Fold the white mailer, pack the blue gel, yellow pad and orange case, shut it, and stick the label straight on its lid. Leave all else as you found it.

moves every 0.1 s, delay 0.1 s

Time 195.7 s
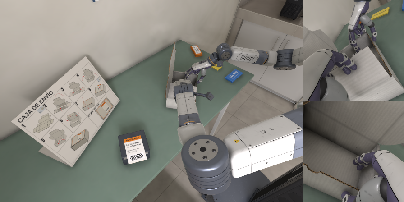C549 R564677445491598483403495523059t519529623i524606624m508601627r491539563l479539559e673639443 L541661399504597524484524404068t515495624i524412626m506412625r490460566l479461559e532598287

L498508508497500500500t500489500i500506499m500511500
L501517520492499501500t500488500i500509499m500512500e501520523
L503527528487497502500t500489500i500512500m500512500
L504532526484496502500t500490500i500512500m500512500
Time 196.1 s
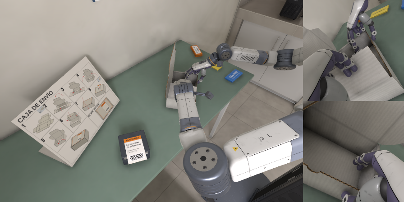C549 R564677445491598483403495524059t519529623i524606624m508601627r491539563l479539559e673639444 L541663401503598521484521404052t515486624i524417625m506420625r490460566l479461559e534606289

L502532518484495502500t500491500i500512500m500505500
L500528511485495502500t500496500i500505500m500504501
L499523505488494501500t501500500i500499500m500499501
L498516501492493501500t502486497i499503499m500505498r500500499l500500499
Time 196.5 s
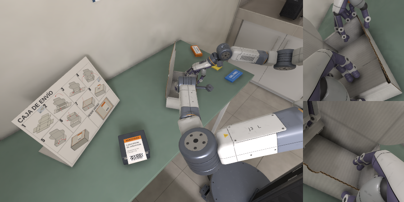C549 R564677444491598483403495523059t519529623i524606624m508601627r491539563l479539559e673639444 L543674406500600501490501401037t514483625i524431625m506431625r490460566l479461559e533612303

L498511497496494500500t504470492i499512497m500511495r500500497l500500498
Lt505461487i498517495m499517493l501500497
L498504500t505466488r500500497
L499503504t505470489i499509498m500512497r500500497l501499497
